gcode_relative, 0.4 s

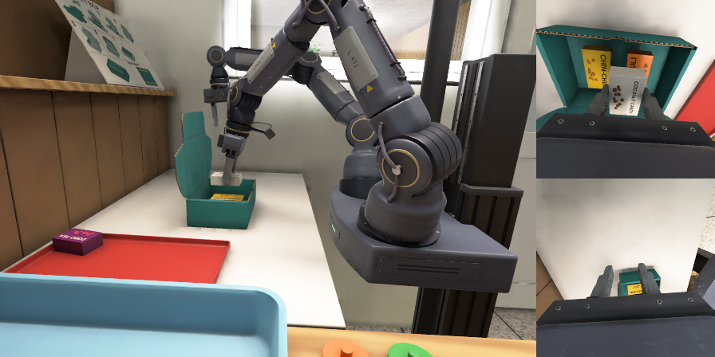R 545 -333 240, -9 4 -100, -100 -3 9, 40. L 465 -50 115, 21 1 -98, -4 100 0, 49. Base. Camera 287 765 323, 8 -97 -25, -100 -9 3

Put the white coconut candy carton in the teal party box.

T1 G91 G1 X0.0 Y-0.5 Z-0.2
T2 G91 G1 X7.7 Y-56.0 Z-2.4 A0.0 B0.0 C0.0 S43.9
